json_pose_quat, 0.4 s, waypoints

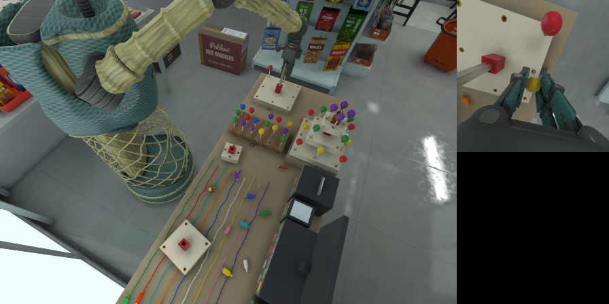R 876 98 921, 2 -5 -100, 53 85 -4, 24. Base. Camera 456 -845 1704, 6 51 -86, 100 -9 2
{"arm": {"position": [0.876, 0.098, 0.921], "rotation": [0.017, 0.274, 0.961, -0.023], "gripper": 0.024}, "base": [0.000, 0.000, 0.000]}

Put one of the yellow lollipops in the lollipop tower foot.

{"arm": {"position": [0.877, 0.098, 0.919], "gripper": 0.019}}
